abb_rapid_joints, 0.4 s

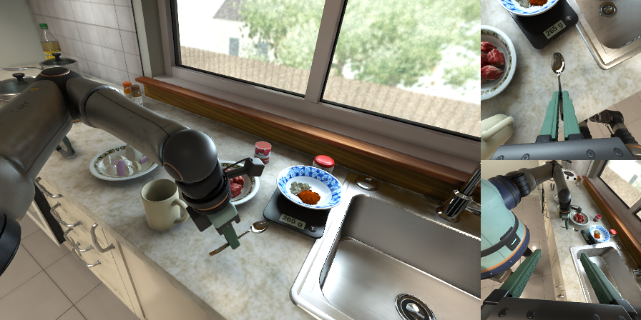R joints 95 43 -48 99 -51 90 -34, 359 -80 361, -10 74 -66, 96 24 13, 80. L joints 110 77 -109 140 76 -81 -109, 355 283 71, 32 5 -95, 12 -99 -1, 6. Torso joints 361. Camera 218 19 456, 39 73 -56, 90 -44 6
T_ROB_R: MoveAbsJ [95.1,43.0,-48.0,99.3,-51.0,90.4,-33.8], vmax, fine, tool0;
T_ROB_R: g_MoveTo 80.0;
T_ROB_L: MoveAbsJ [110.0,76.9,-108.9,139.9,75.6,-81.2,-109.1], vmax, fine, tool0;
T_ROB_L: g_MoveTo 6.3;
Set_torso [361.2];

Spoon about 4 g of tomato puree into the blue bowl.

T_ROB_R: MoveAbsJ [95.2,43.0,-48.0,99.3,-51.0,90.5,-33.8], vmax, fine, tool0;
T_ROB_L: MoveAbsJ [119.8,77.9,-107.1,126.9,85.3,-86.9,-103.8], vmax, fine, tool0;
T_ROB_L: g_MoveTo 3.4;
